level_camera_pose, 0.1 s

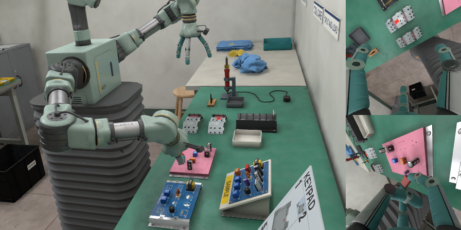R -16 552 1046, 18 71 68, -80 51 -31, 33, tips 0 29 102, 16 10 147, -22 12 149. L 56 327 1494, 0 100 0, -26 0 -97, 142, tips 0 82 147, 71 -41 147, -71 -41 147. Base. Camera 637, -3 37 93, 100 8 0
R496638512518571568420551469033t500500500i500500500m500500500 L514582624500600500474500403142t500500500i500500500m500500500 B500500500

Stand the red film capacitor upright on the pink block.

R499638512518571568403522503017i495499498m505500499
